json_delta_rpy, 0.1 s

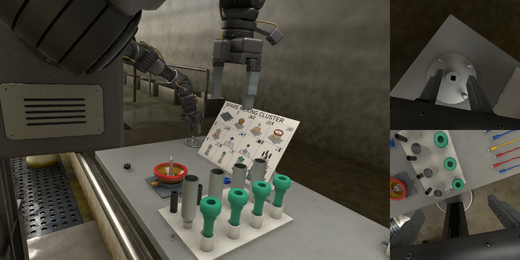R 372 -103 380, 0 0 -100, 0 -100 0, 110. L 663 609 75, 41 23 -88, 50 -87 0, 42. Base. Camera 63 -543 460, 44 85 -29, 89 -44 7

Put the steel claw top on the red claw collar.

{"left": {"position": {"x": -0.3, "y": -1.0, "z": -16.8}}}
